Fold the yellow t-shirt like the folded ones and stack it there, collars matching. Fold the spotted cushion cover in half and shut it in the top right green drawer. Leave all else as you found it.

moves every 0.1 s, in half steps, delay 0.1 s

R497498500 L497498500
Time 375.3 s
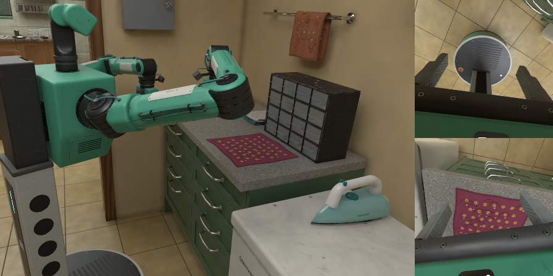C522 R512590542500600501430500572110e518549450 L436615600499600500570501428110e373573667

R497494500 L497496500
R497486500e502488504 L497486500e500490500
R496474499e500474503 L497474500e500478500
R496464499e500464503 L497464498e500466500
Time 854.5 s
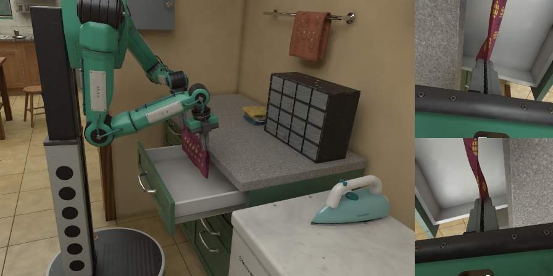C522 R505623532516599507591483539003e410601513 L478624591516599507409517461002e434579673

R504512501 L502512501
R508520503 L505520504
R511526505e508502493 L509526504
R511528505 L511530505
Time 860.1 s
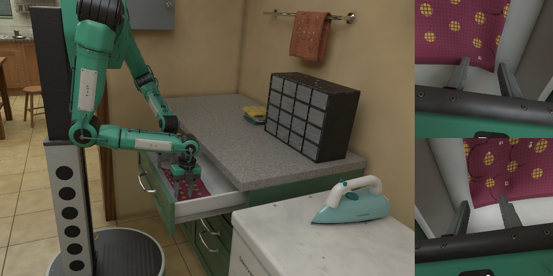C522 R484671522491600497591510540046e399600507 L457673582492600496408491461045e421590663

R490496497497500508500 L490496497497500508500
R489496495496500509504 L489494495496500509500
R491496496496500509500 L491496496496500509500
R492494497 L492494497497500508500
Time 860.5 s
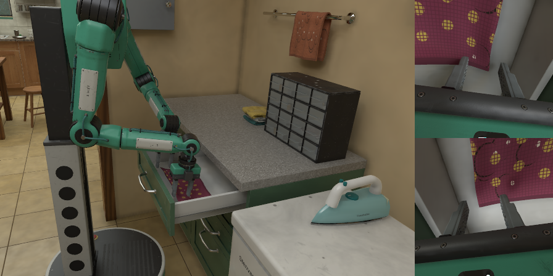C522 R482671522486599494591515539050e399600508 L455672581486599494409485461048e421590663

R497484498 L497484500499500502500
R502472501502500497500e496500495 L502470501501500496500
R506458505503500492500e492498494 L505458504504500491500
R508450503504500491500e488498496 L508450503505500489500
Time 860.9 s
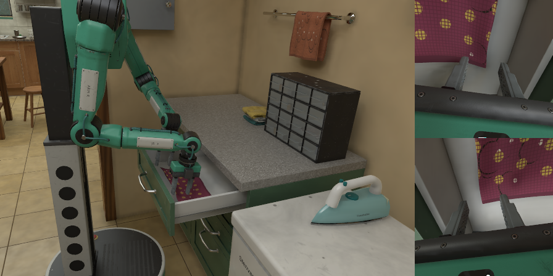C522 R482667522485599493590517539050e399600507 L455669581484598493409482461048e421590664

R509450504505500489500e487498498 L509452504505500489500
R509456504505500489500 L509456504505500489500
R511454505505500486500 L511454505507500488500
R512450507506500485500 L512450507506500485500
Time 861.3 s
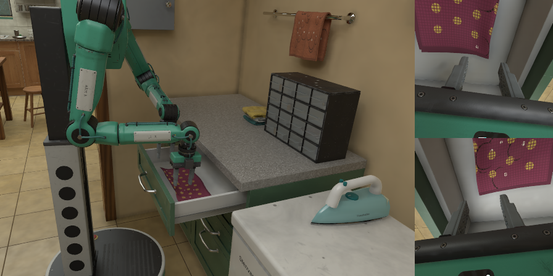C522 R484657523492600497591508540050e396600507 L457659582492600497408492461048e422588667

R514446508509500481500 L514446505507500483500
R515448506509500481500 L512448507507500483500
R508468503 L508466503505500489500
R502490501
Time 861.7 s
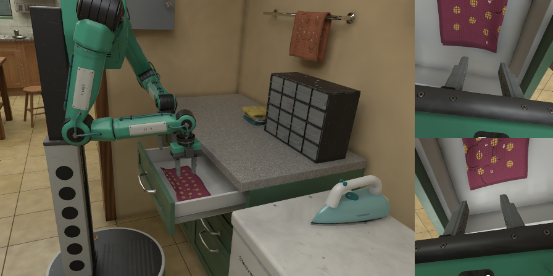C522 R488646524505600502592494540050e393599507 L460648584505600501408505461048e424587669

R500498500
hold
hold
hold
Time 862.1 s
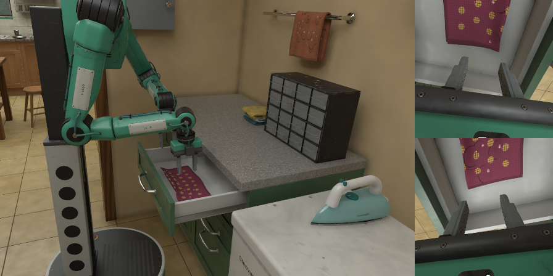C522 R488645524506600503592493540050e393599507 L461646584506600503408507461048e424586669

R496500499
L496500499
hold
hold
hold
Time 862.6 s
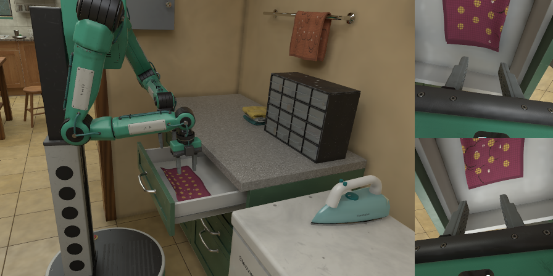C522 R488645524506600503592493540050e392599507 L461646584506600503408506461048e424586669

R488492496502500494494 L498492503501500498503
R477484491505500486483 L498486506501500498508
R462480485509498481500 L496480509
R451480479512496477490 L495474514501500498506
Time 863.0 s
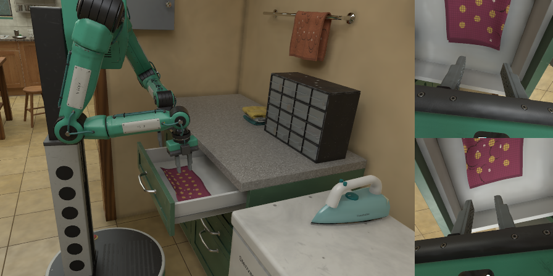C522 R485643523512599505591486540033e388597506 L461645585507600503408507461056e424586670

R448482477512496474500e400450457 L497472515
R448488477513494472492 L497472515500500497505
R446494478513494472500 L497474515
R446500478514494473493 L497474515501500498506
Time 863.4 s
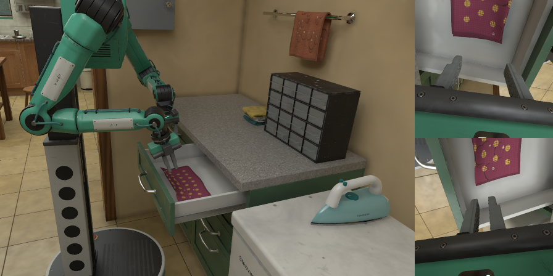C522 R473640518531594515585466541015e367587497 L460639588508600503408509461067e423584673

R448506477514492473500 L497474518
R448512477514492473493 L496476519501500498506
R449516478514492473500 L495476516
R453518480516492472500 L495474516501500498505e504488518
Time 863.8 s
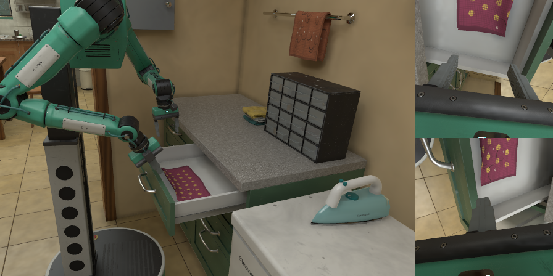C522 R462642513547584527574446540000e350571485 L460634592509600504409510461079e423582677

R462522485517492473500 L496474519502500497500
R471524489517492473500 L497476520502500497506
R481528491518490471500 L497478520
R485534494518492471500 L497478520501500498506
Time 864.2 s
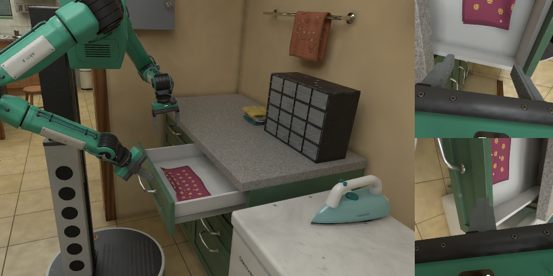C522 R455647511561569539558427537000e348558463 L459628596511599505409512461090e423580681

R489538495519492474500 L499478519502500497500
R491542496519492474500 L497476520501500496505
R494544495519494474500 L495478524
R496544499519494474500 L495478524502500497506
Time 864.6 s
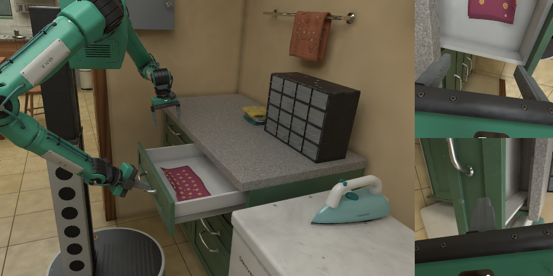C522 R452656509570550551540413529000e372557436 L459623600513599505409514461101e422577685

R501542506520496473500 L494480525502500497500
R506540509519496474500 L495480524502500497500
R509534511517496480500 L495484521
R511524513512498487500 L495488514500500497500
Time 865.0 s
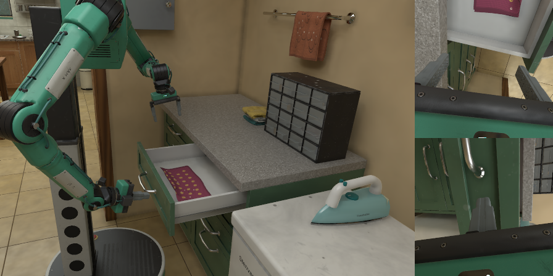C522 R453666510576528559522404517000e387568436 L458619606515599507409517461107e420574689

R507512508 L497494508
R500502503501500498500
hold
hold
R505500504
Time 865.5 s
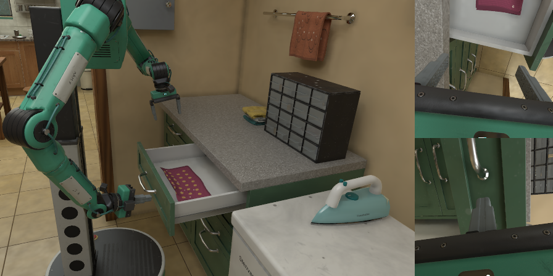C522 R455668511577522561517402513000e391574440 L458618607516598506410517461107e419573691

R512500507498500499500
R517500507
R517500507
R516500509
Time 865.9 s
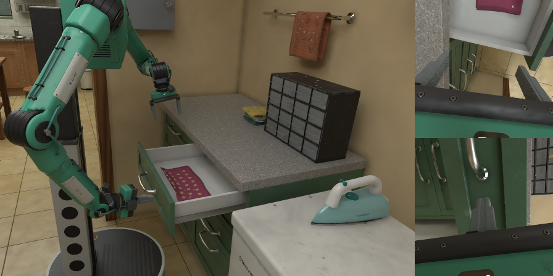C522 R457668512577522560517402514000e392574441 L458618607516598507410517461107e419573691

R516498509
R517498507
R519498509
R525500510
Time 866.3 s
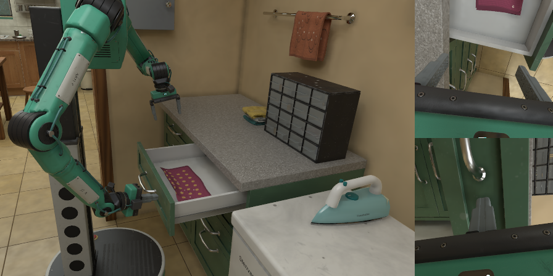C522 R461668514577522560517402514000e393576442 L458618607516598507410517461107e419573691

R534500515501500498500
R541500518
R545500520
R551500522501502498500
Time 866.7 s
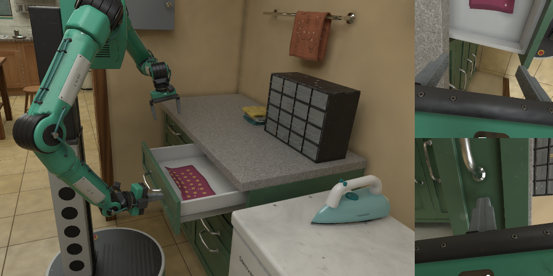C522 R467668516577521561516402513000e396578443 L458618607516598507410518461107e419573691

R552500523
R555500523501500498500
R555500523
R555500523501500498500
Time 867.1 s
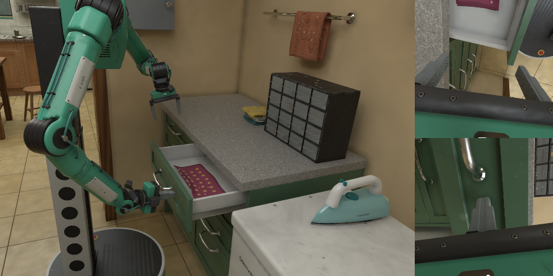C522 R477668521577520561515402512000e401581446 L458618607516598507410518461107e419573691

R554500522
R554500522
R554500522501500498500
R554500522
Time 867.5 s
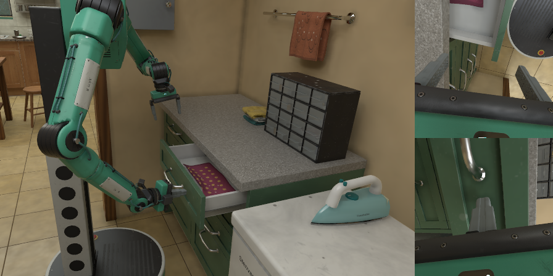C522 R488668526577518561514402512000e407585449 L458618607516598506410517461107e419573691

R554502522
R554502522501502498500
R554500522
R554500522
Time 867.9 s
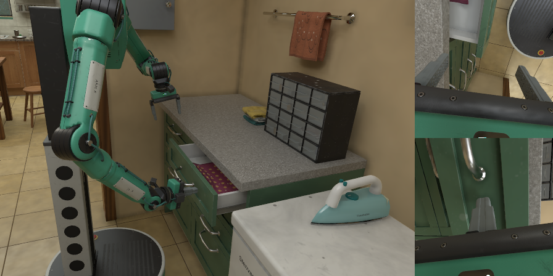C522 R499668531577516561513401510000e414589454 L458618607516598506410517461107e419573691

R554500522500500500500
R550500519501500498500
R546500519
R543500516
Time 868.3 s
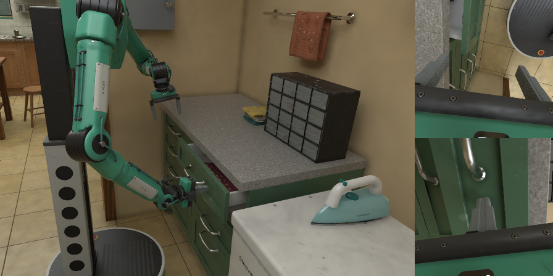C522 R510668535577515561512401510000e421591458 L458618607516598506410518461107e419573691

R538500515
R531500512
R527500510501502498500
R524500508
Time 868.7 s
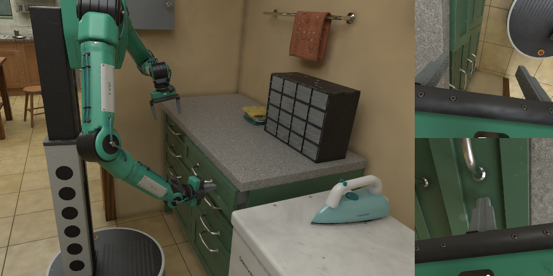C522 R518668539578515561512401509000e427593462 L458618607516598506410517461107e419573691

R520500507
R512500504
hold
R503500500
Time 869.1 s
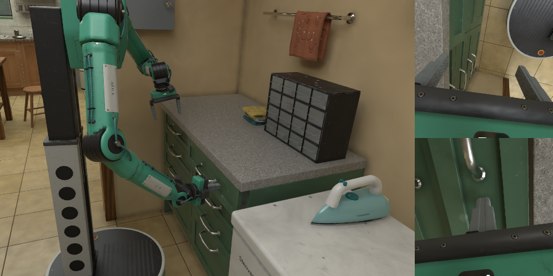C522 R522668540578514561511401509000e429594464 L458618607516598506410517461107e419573691

hold
hold
R507502500
R512502501
R513502502
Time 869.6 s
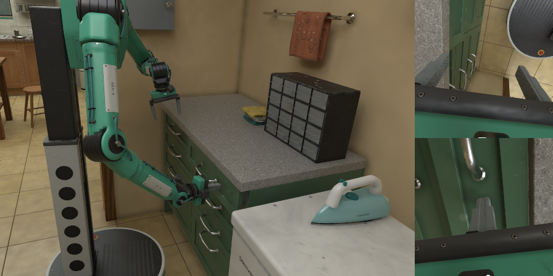C522 R522668540578514561511401508000e429594465 L458618607516598506410518461107e419573691

R513502502
R512502501
R510502503
R510500503
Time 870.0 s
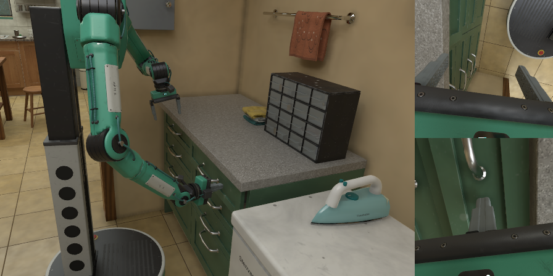C522 R524668541578514561511401508000e431594466 L458618607516598506410517461107e419573691

R510500503
R510500503
R510500503
R510500503
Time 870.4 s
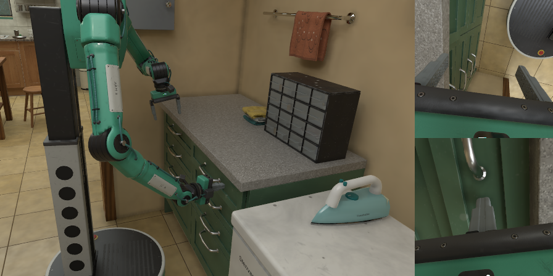C522 R526668542578514561511401509000e432594467 L458618607516598506410517461107e419573691

R509500501500498500500
R508500503
R505498504
R505498504
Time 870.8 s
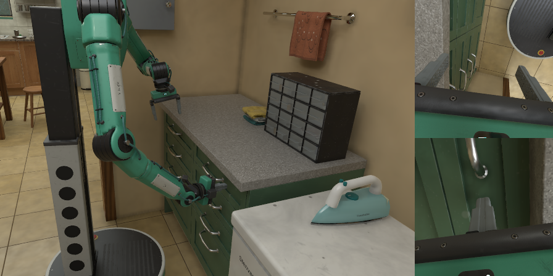C522 R529669543577514562511401509000e435594467 L458618607516598506410517461107e419573691

R508498503
R508498503
R506498505
R506498505
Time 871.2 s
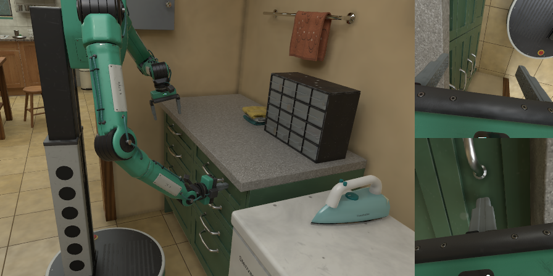C522 R530669543577514562511401509000e436594468 L458618607516598506410517461107e419573691

R511498505
R514498508
R500500500
hold
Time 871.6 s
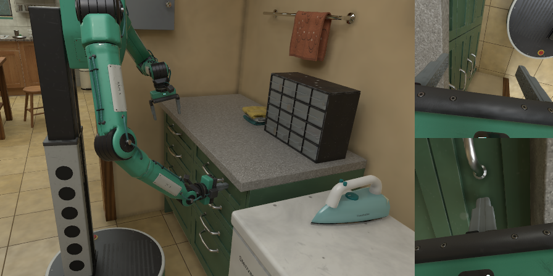C522 R530669543578514562511401509000e436594469 L457618607516598507410518461107e419573691

hold
hold
R500496503
hold
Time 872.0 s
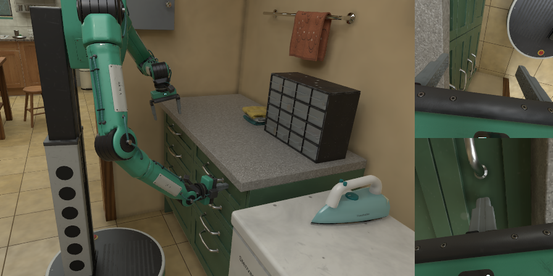C522 R530669543577514562511401509000e436594468 L458618607516598506410517461107e419573691

R496496502500500500510
R485494497500500500506
R469494492498500503513
R448492490495496504500
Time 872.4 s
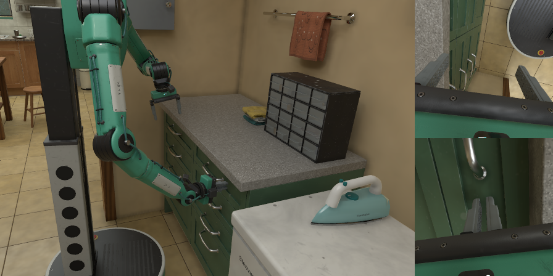C522 R528668543578515561512401509002e435594468 L458618607516598506410517461107e419573691

R437486491494492505524
R436482493494492508500
R437480498493492510522
R439476505491490509500
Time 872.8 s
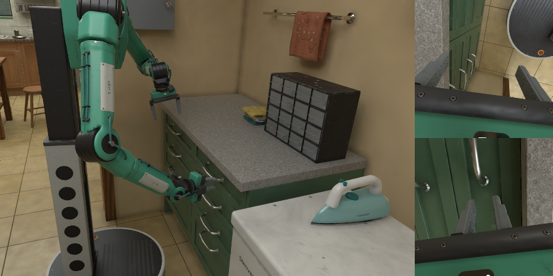C522 R515666541573522564516402514038e426591459 L458618607516598506410517461107e419573691

R441472509491488509525
R443468513491488509500
R445466517490488510527
R444466519490488510500
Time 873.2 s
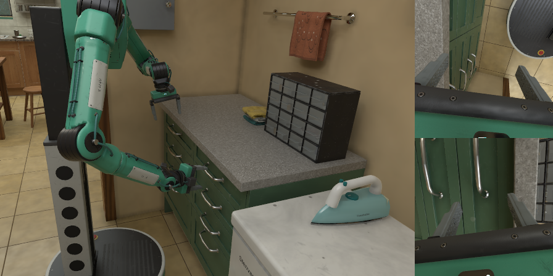C522 R503660543566532568522405523084e418587451 L458618607516598506410517461107e419573691

R448468517490488507516
R459474515491490506500
R473480510495494504500
R486490505499496502500
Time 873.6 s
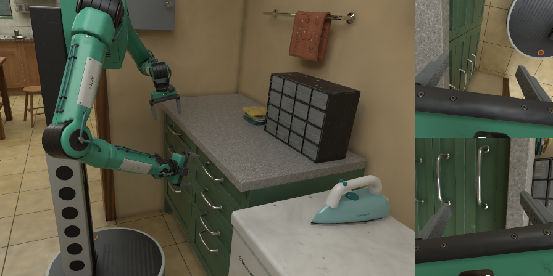C522 R493654547558540570525409532110e410584447 L458618607516598506410517461107e419573691

hold
hold
hold
hold
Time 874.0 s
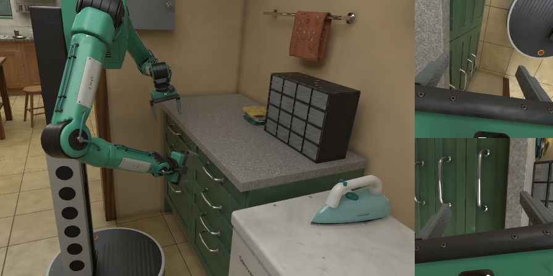C522 R492653547557541571525409532110e410583446 L458618607516598506410517461107e419573691

hold
hold
hold
hold
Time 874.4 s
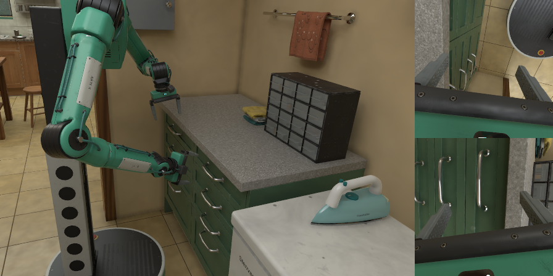C522 R492653547557541571525409532110e410583446 L458618607516598506410517461107e419573691

hold
hold
hold
hold
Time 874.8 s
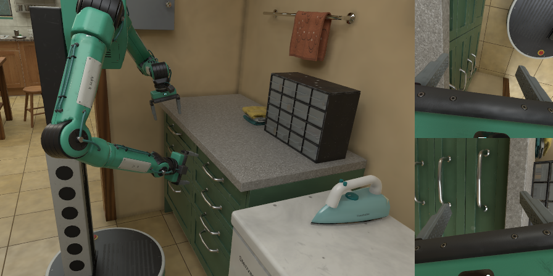C522 R492653547557541571525409532110e410583446 L458618607516598506410517461107e419573691

done
